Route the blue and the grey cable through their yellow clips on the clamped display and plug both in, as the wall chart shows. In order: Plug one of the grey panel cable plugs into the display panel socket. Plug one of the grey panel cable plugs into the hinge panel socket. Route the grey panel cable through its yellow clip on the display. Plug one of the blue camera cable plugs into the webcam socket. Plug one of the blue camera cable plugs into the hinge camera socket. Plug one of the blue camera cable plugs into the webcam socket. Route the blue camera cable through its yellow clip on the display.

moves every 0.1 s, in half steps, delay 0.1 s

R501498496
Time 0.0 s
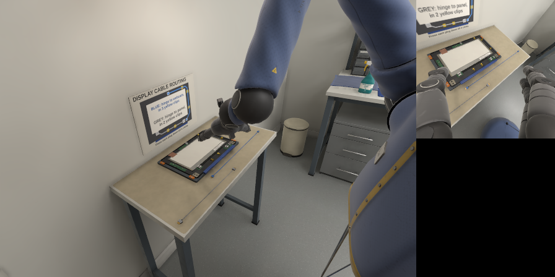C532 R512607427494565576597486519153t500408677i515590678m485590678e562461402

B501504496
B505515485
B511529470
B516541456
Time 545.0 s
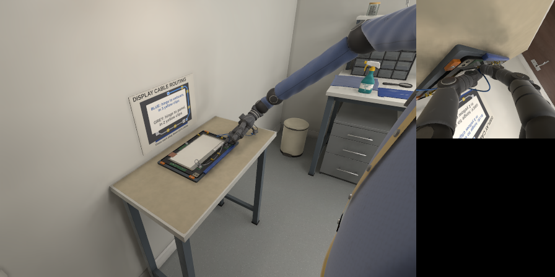C532 R523654488428545447528449419042t500483679i515498671m485597675e649535469

hold
hold
hold
R501500498497502501500
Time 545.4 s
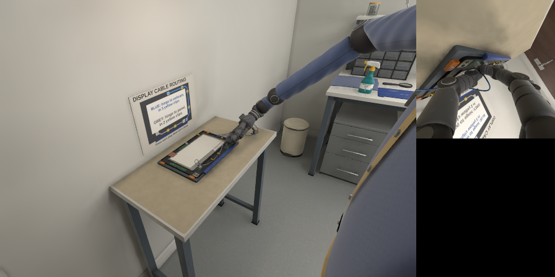C532 R524654487427545448526448419042t500483679i515498671m485597675e650535468

R503500499494500504500
R503500499494500504500
R503500499494500504500
R503500499494500504500
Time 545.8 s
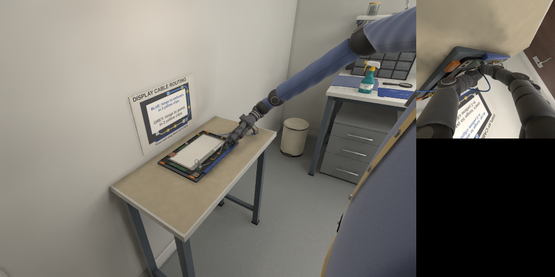C532 R524654488426542447527446420042t500483679i515498671m485597675e650537468

R501500498494500504500
R501500498
hold
hold
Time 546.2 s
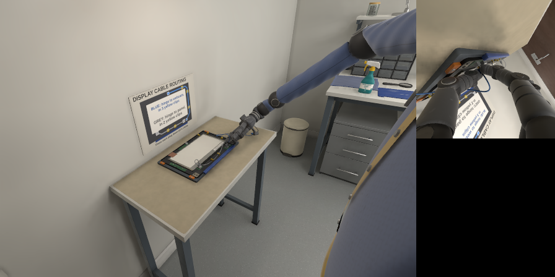C532 R524654488425538446528444422042t500483679i515498671m485597675e650540467

hold
hold
R500502496
hold
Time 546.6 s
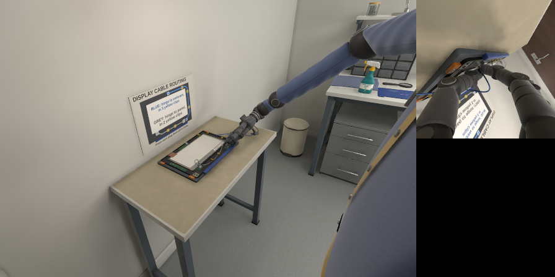C532 R524654488425538446528444422042t500483679i515498671m485597675e650540467

hold
R501502498
hold
hold
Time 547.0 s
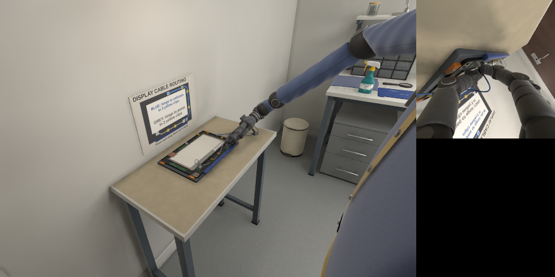C532 R524654488425538446528444422042t500484679i515498671m485597675e650540467

R500502496
hold
hold
hold
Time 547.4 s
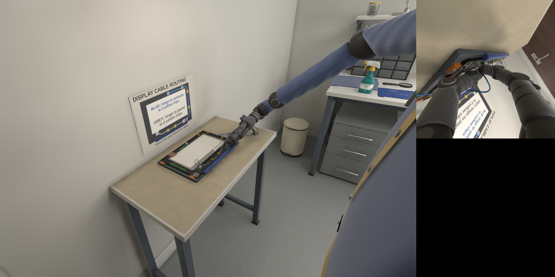C532 R524654488425538446528444422042t500484679i515499671m485597675e650540467

R501502496
hold
R501504496
hold
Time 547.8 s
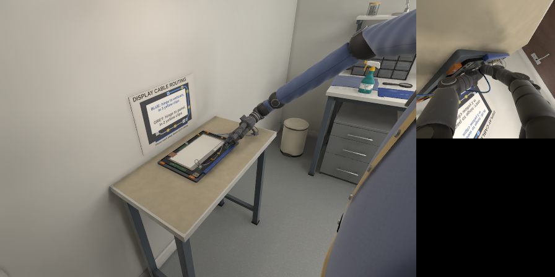C532 R524655488425538446528444422042t500484679i515499671m485597675e650540467

hold
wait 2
R500504496
hold
R501506496
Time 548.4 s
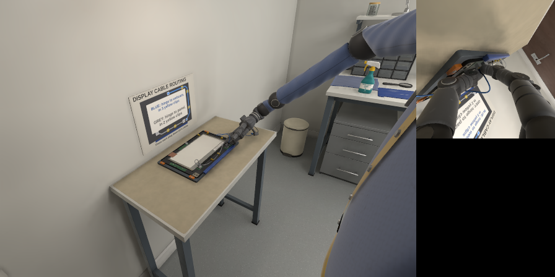C532 R524655488425538446528444422041t500484679i515499671m485597675e650540467

hold
hold
R500504494
hold
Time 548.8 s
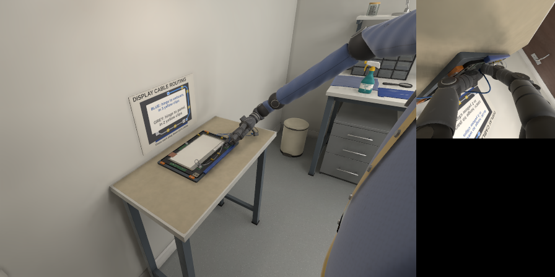C532 R524656488425538446528444422042t500484679i515499671m485597675e649541467

hold
hold
hold
R501504496
hold
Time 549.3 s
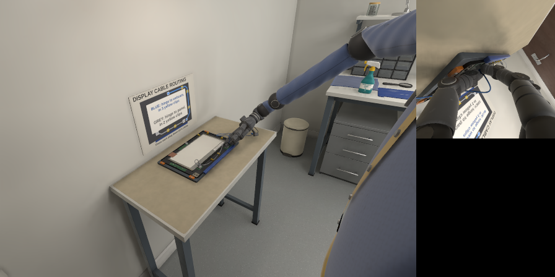C532 R524656488425538446528445422042t500484679i515499671m485597675e649541467

hold
R501500496
R501498496
R501496496
R501494496
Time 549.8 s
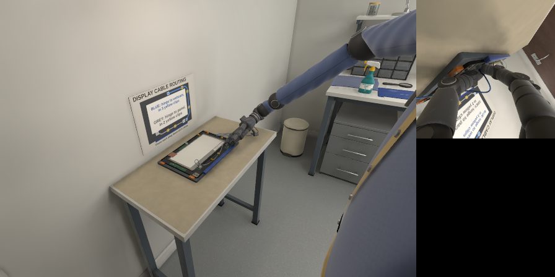C532 R524656488425538446528444422042t500484679i515499671m485597675e649541467

R501492496
R501492496
hold
R499492497
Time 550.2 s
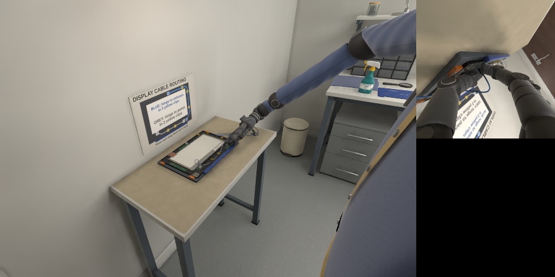C532 R524655488425538446528444422042t500483680i515498671m485597675e650540467

hold
hold
hold
R501494498
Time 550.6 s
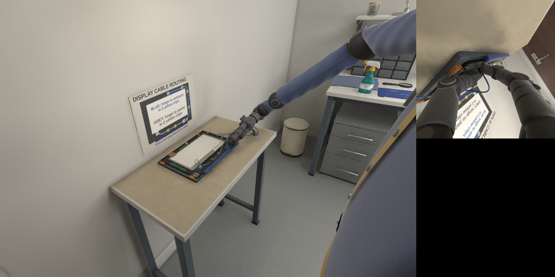C532 R524655488425538446528444422042t500483680i515498671m485597675e650540467

R501496498
hold
hold
Rt500485499i500511507
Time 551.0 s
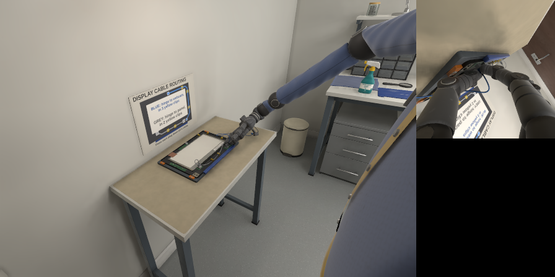C532 R524655488425538446528444422042t500483680i515498671m485597675e650540467

Rt500488497i500514508
Rt500490496i500518508
Rt500495499i500513506
Rt500502500i500503501
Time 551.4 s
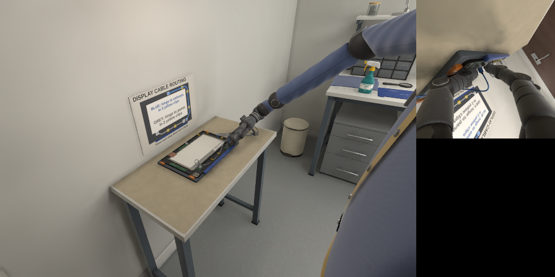C532 R524655488425538446528444422059t500472677i515510678m485597675e650540467

Rt500505502i500496499
Rt500509503
Rt500507502
Rt500502500
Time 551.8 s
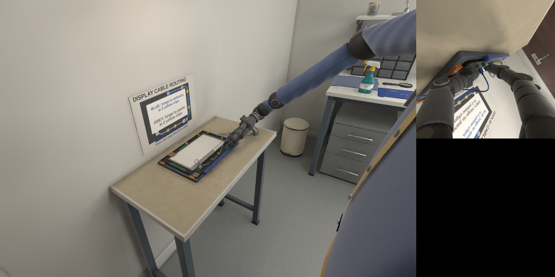C532 R524655488425538446528444422056t500476678i515512679m485597675e650540467

Rt500499498
hold
hold
R502492501
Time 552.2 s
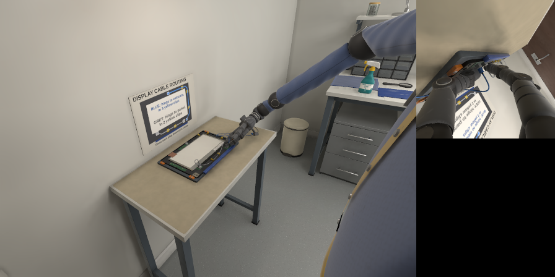C532 R524655488425538446528444422053t500478678i515510679m485597675e650540467

R505486504
R510480508
R515476510t500500499
R522468515e506486502
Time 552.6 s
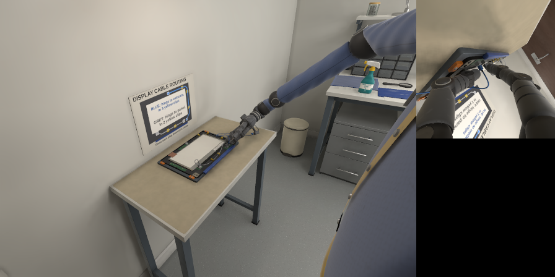C532 R525653490425538446528444422054t500478677i515510679m485597675e651539467

R527462519
R530454518
R527454513
R517466506
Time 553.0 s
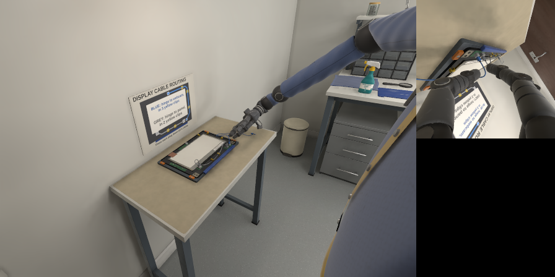C532 R530646493425538446528444422054t500478676i515510679m485597675e655534467

hold
hold
hold
hold
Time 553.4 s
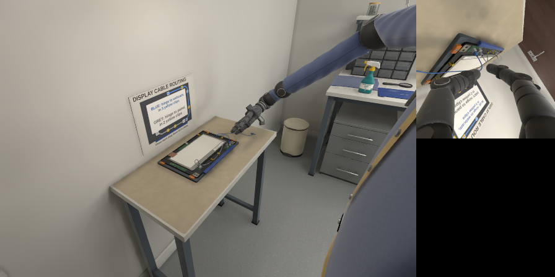C532 R532642494425538446528444422054t500478676i515510679m485597675e657531467

hold
R507492503511492500500
R516488508523484500500
R521484512530478499500
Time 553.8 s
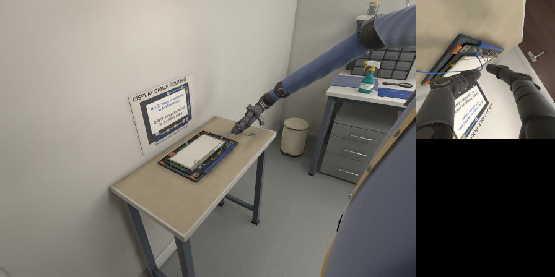C532 R533643495426539445530446421054t500478676i515510679m485597675e657530467

R521486512530478499500
R521484512530478499500e475456510
R522486511530478499500e480464507
R522484511529478496500e479466509
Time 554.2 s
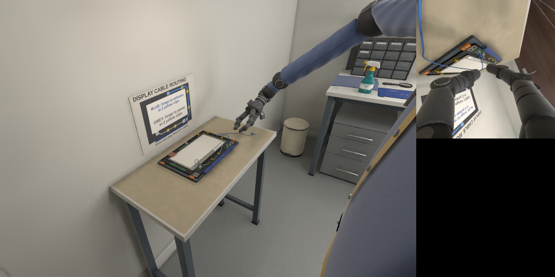C532 R537641498434551445542464417054t500478676i515510679m485597675e653519470

R522486511529478496500e479468509
R520486510529478496500e482472508
R518488509530478499500e484472502
R518492509530478499500e487476506
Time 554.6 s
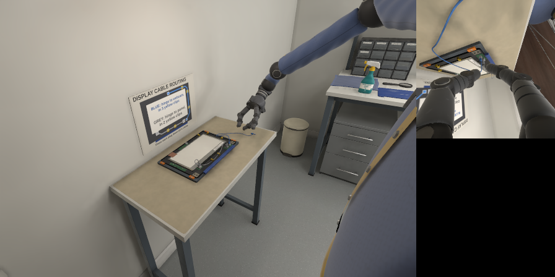C532 R542639500443563447554481418054t500478676i515510679m485597675e652512470

R518496509531478497500e490482505
R516498508529478496500e490490505
R516504508529478498500e490496503
R514506508529480498500e497500501
